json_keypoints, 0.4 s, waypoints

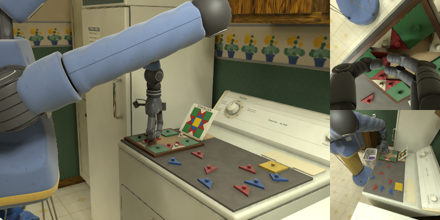R 563 114 51, 0 0 -100, 50 87 0, 4, tips 0 -16 159, 15 13 161, -15 9 159. Base. Camera 153 -1168 523, 33 91 -25, 94 -33 1
{"arm": {"points": [563.2, 113.9, 171.4, 557.4, 103.8, 51.4, 569.5, 124.7, 51.5], "thumb": [0.0, -15.9, 158.8], "index": [15.2, 12.8, 160.5], "middle": [-15.2, 8.7, 158.6]}, "base": [0.0, 0.0, 0.000]}

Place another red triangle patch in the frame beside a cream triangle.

{"arm": {"points": [563.2, 114.7, 168.1, 558.4, 106.3, 48.0, 568.4, 123.7, 48.1], "thumb": [0.0, -13.7, 157.8], "index": [15.2, 9.8, 159.3], "middle": [-15.2, 9.1, 159.2]}, "base": [-0.3, 0.1, 0.000]}
